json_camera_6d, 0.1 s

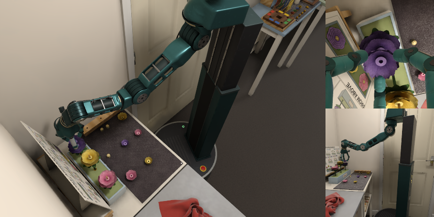R -400 141 1157, -4 58 81, 100 9 -2, 43, tips 0 -29 152, 27 16 152, -26 15 152. Base. Camera 1249, 5 -58 -81
{"arm": {"position": [-0.400, 0.141, 1.157], "rotation": [0.082, -0.810, 0.581, 0.996, 0.090, -0.016], "gripper": 0.043, "thumb": [0.000, -0.029, 0.152], "index": [0.027, 0.016, 0.152], "middle": [-0.026, 0.015, 0.152]}, "base": [0.000, 0.000, 0.000]}

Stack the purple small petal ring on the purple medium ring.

{"arm": {"position": [-0.399, 0.143, 1.160], "rotation": [0.083, -0.809, 0.582, 0.996, 0.091, -0.015], "gripper": 0.029, "thumb": [0.000, -0.022, 0.150], "index": [0.018, 0.010, 0.149], "middle": [-0.017, 0.012, 0.149]}, "base": [0.000, 0.000, 0.000]}
